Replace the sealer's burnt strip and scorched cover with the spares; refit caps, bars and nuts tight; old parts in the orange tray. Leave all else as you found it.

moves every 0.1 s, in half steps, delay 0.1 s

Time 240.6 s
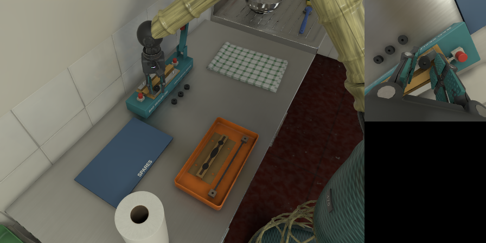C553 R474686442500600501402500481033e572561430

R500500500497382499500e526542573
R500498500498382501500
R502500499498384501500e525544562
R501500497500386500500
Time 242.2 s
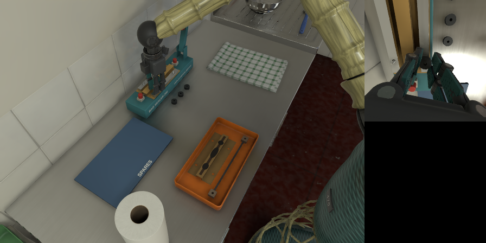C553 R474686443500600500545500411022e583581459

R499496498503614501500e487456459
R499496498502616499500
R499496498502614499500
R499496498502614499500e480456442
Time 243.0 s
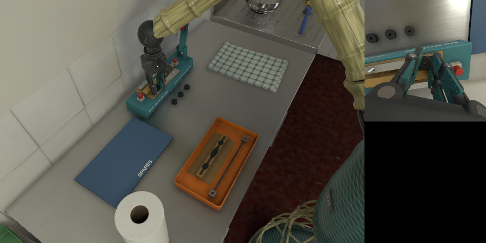C553 R474686442499600499404499470022e575563436

R499496498503620498500
R499496498503618498500e463472417
R499496498503618498500
R499496498501620497500
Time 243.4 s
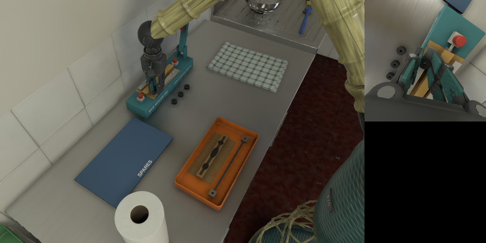C553 R474686442499600500417500556022e568557419

R499496498501616497500e461488414
R499496498503578498500
R499496498502532499500
hold
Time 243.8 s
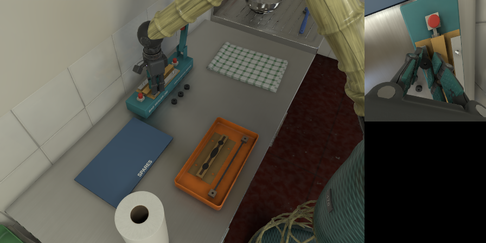C553 R474686443500600500461500592022e562556407

hold
R501496497500448500511e519502540
R501496497500400500500
R502498499500380500500e539514586
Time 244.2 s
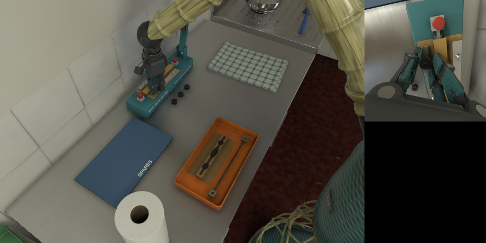C553 R474686442500600500432500574033e565556413

R501502502499378498500
R498500501497380499500
R499500498498382501500e535530584
R502500499498382501500
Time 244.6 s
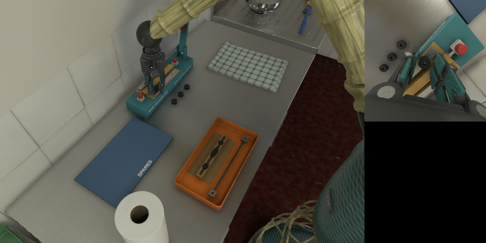C553 R474686442500600500400500492033e572561431

R503500501500380500500e530538575
R500500500500382500500
R499500498498382501500e525544567
R501498497497384499500
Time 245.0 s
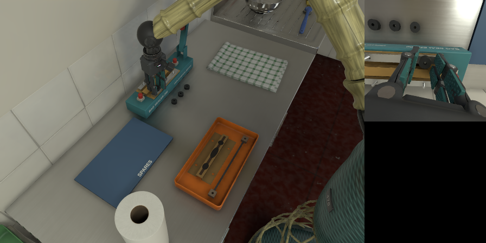C553 R474686442500600500435500424033e577567443

R502500499499384498500e519546556
R500500500500386500500
R500500500498386501500e517544545
R499498498498390501500
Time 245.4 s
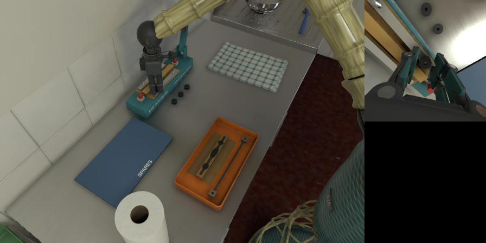C553 R474686443500600500526500404033e582579457

R501500497500392500500e512542537
R501500497500392500500
R500500500498392501500
R500500500500432500482
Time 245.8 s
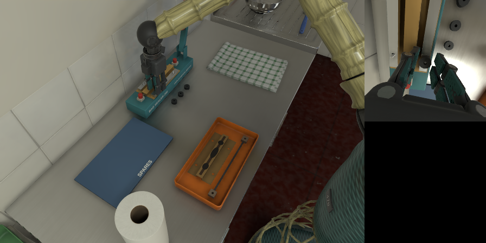C553 R474686442500600500583500444033e584586463

R501500497500518500500e499498498
R500498496500582500500
R499498498500606500500e491466473
R499498498502610499500
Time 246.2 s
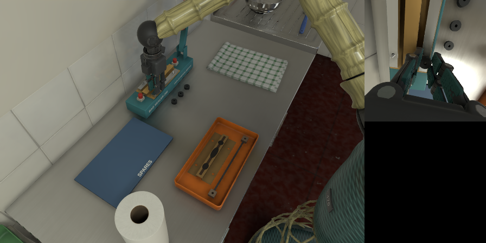C553 R474686442500600500570500429021e584586463

R499498498502610499500e488460463
R499498498502614499500
R499498498502614499500e484458456
R499498498502614499500
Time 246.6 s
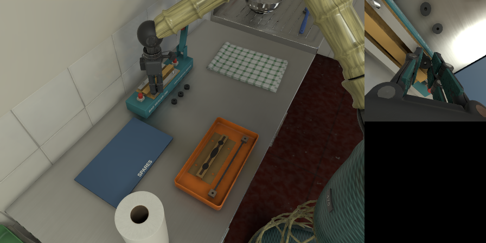C553 R474686443500600499494499400021e582577455

R499498498502616499500
R499498498502616499500e477456437
R499498498503618498500e476460435
R499498498503620498500
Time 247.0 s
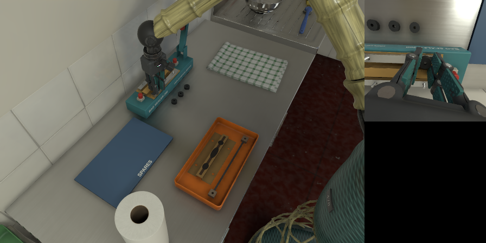C553 R474686443500600499420499440021e578568444

R499498498502620499500
R499498498502618499500e465466421
R499498498503620498500
R499498498502618496500e463476417
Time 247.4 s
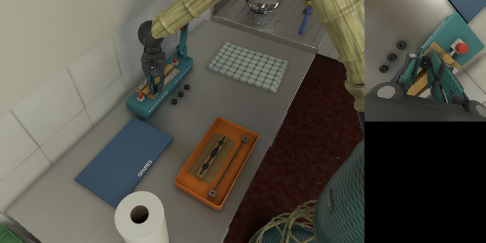C553 R474686443499600499403499526021e572560428

R498498497501618497500
R499498498502616499500e463488417
R499498498502580499500
R499498498502532499500
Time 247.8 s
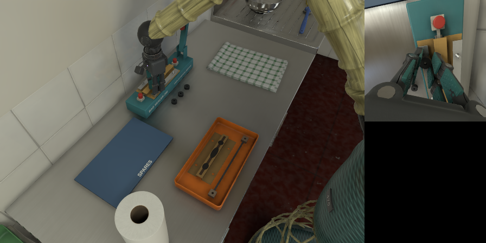C553 R474686443500600500456500590021e564556411

hold
hold
R499498498500448500512
R501498497500400500500e531508570
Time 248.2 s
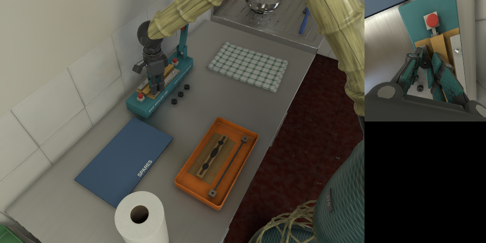C553 R474686443500600500458500591021e563556408

R501498497500380500500
R501500502500380500500e537522587
R500500500498380501500
R500500500497380499500
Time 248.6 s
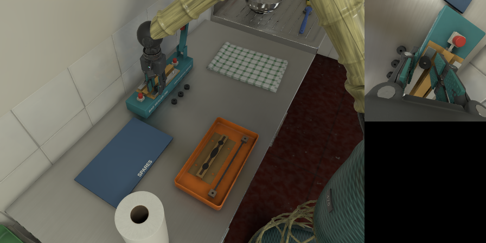C553 R474686442500600501403500525033e569559423

R500500500500382500500e528536576
R499500498500382500500
R502500499498382501500
R502498499498382501500e525544567
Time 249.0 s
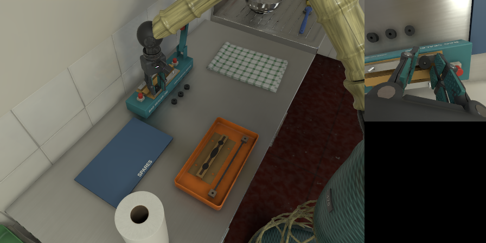C553 R474686442500600500420500440033e576566440

R502500499500384500500
R500500500500386500500e518546554
R499500498499386498500
R500500500499386498500e515546545
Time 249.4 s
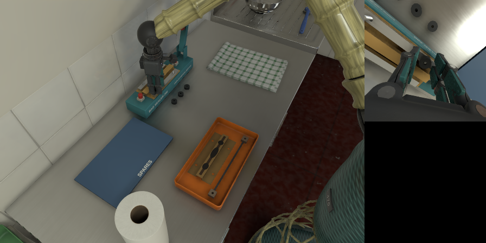C553 R474686442500600500494500400033e581575453

R499500498498388501500
R501500497498390501500e512540537
R502498499500392500500
R500500500500392500500e510536529
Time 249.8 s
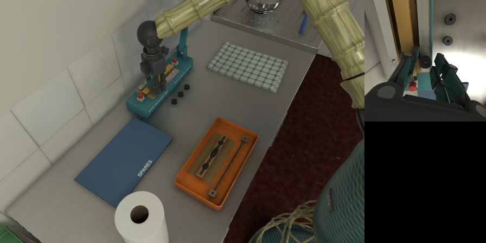C553 R474686443500600500577500436033e584586463

R499500498500434500481
R502500499500516500500
R501498497500582500500e495474480
R499498498500606500500
